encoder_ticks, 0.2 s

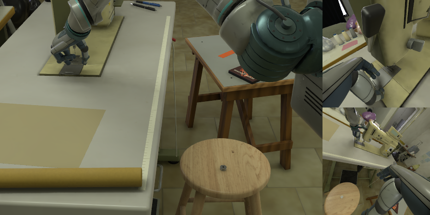R joints 136 35 61 117 82 55 -147, 479 19 976, 0 0 -100, 82 57 0, 93, tips 15 -10 122, 21 103 119, 4 105 123, -13 105 119, -28 101 98. L joints 125 25 -16 73 1 -12 39, 657 502 811, 26 -25 -93, -56 -83 7, 34, tips 15 -23 122, 24 -72 123, 7 -72 123, -8 -31 78, -19 -32 71. Torso joints 711. Camera -546 548 1351, 83 -21 -51, -24 -97 -1
3594,2442,2744,3377,2980,2671,374,93,15,-10,122,21,103,119,4,105,123,-13,105,119,-28,101,98,3476,2337,1871,2875,2056,1908,2489,34,15,-23,122,24,-72,123,7,-72,123,-8,-31,78,-19,-32,71,711

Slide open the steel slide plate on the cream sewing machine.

3594,2442,2744,3377,2980,2671,374,93,15,-10,122,21,103,119,4,105,123,-13,105,119,-28,101,98,3466,2338,1875,2869,2057,1912,2489,34,15,-23,121,24,-72,123,7,-72,123,-9,-31,77,-17,-33,71,711
